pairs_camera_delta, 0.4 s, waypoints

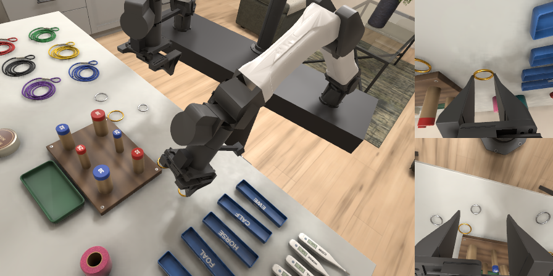R -129 -203 736, -14 65 74, 82 50 -29, 75. L -50 115 611, -53 76 39, 60 66 -46, 32. Camera 574, 14 -65 -75

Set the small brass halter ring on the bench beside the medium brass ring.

L: position x=+4 y=-37 z=+36 rotation rx=-0.3 ry=+3.3 rz=+4.0 grip=-10
